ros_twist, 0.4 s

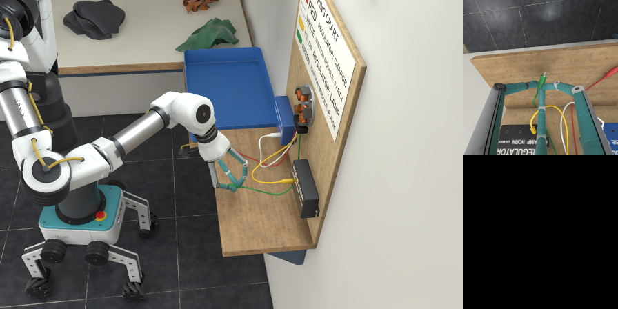R 613 -292 908, 38 0 -92, 42 89 17, 6, tips 0 -12 199, 4 7 197, -6 6 198. Base. Camera 604 -1173 1944, 0 69 -72, 100 4 3

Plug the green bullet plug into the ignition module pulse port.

twist: {linear: {x: 0.003, y: 0.122, z: 0.028}, angular: {x: 0.70, y: -0.44, z: -1.18}}
gripper: {position: 0.004}
thumb: {thumb_x: 0.000, thumb_y: 0.003, thumb_z: -0.001}
index: {index_x: -0.003, index_y: -0.003, index_z: -0.002}
middle: {middle_x: 0.002, middle_y: -0.001, middle_z: -0.001}
cmd_vel: {linear: {x: 0.000, y: 0.000}, angular: {z: 0.000}}
